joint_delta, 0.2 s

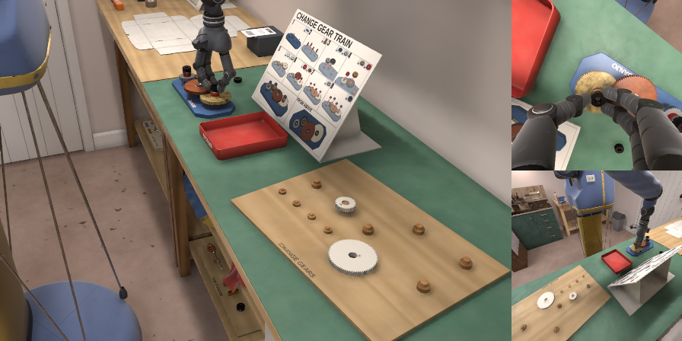R joints 97 4 -116 107 -63 0 67, 596 145 940, 0 1 -100, -57 82 1, 17, tips 0 -21 176, 15 19 177, -15 18 177. Torso joints 831. Base. Camera 317 -1288 1571, 23 81 -54, 96 -27 1

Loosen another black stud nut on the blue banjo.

R519488474498530515272485t500509496i500493498m500494498 T502 B500500500
